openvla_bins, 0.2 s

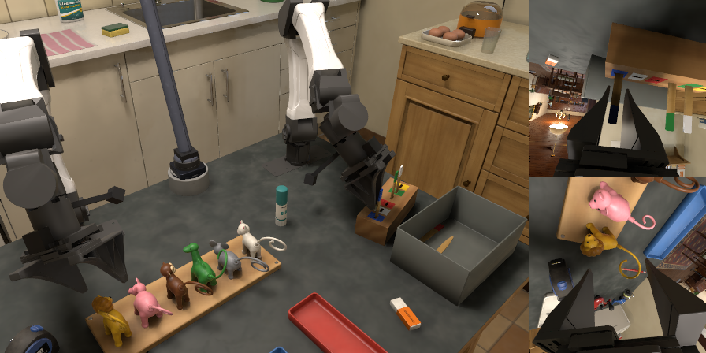R -252 161 675, 32 94 13, 92 -28 -29, 75. L 226 54 913, 61 79 0, 59 -46 66, 22. Camera 637, 0 -83 -56

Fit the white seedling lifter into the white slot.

128 128 128 128 128 128 255 119 117 128 128 128 128 75
